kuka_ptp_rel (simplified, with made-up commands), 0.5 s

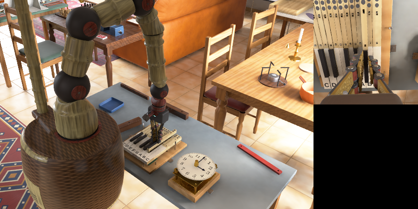R joints 5 17 50 105 6 8 -19, 420 -26 93, -1 2 -100, 14 -99 -2, 10. Torso joints 342. Base. Camera -385 -969 1095, 54 64 -54, 77 -64 2

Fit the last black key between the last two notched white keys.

PTP_REL {A1 0.14, A2 1.26, A3 0.82, A4 -1.16, A5 0.78, A6 -0.91, A7 -0.93}
GRIP(0.3)
